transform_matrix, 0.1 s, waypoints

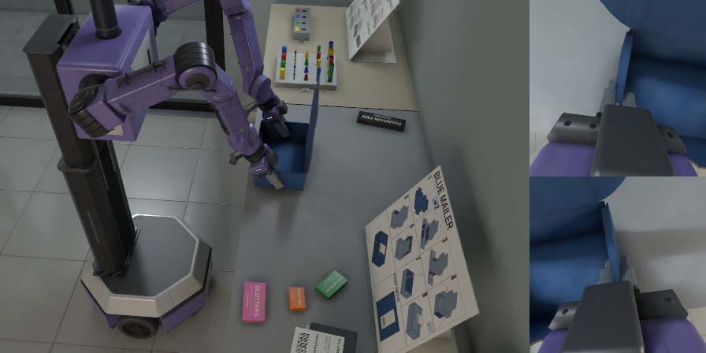R 533 -107 26, 55 -3 -83, -3 -100 2, 15. L 541 129 33, 48 1 -88, -3 -100 -3, 13. Base. Camera 552 -1223 1175, -4 70 -71, 100 7 2
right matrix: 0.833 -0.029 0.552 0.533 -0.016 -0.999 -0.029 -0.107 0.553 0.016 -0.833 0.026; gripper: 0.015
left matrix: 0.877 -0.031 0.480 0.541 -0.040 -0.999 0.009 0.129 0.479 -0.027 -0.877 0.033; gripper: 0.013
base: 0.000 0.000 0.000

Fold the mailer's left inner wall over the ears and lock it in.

right matrix: 0.829 -0.032 0.559 0.533 -0.015 -0.999 -0.035 -0.107 0.560 0.021 -0.829 0.023; gripper: 0.014
left matrix: 0.859 -0.030 0.511 0.542 -0.044 -0.999 0.016 0.130 0.510 -0.036 -0.859 0.024; gripper: 0.010
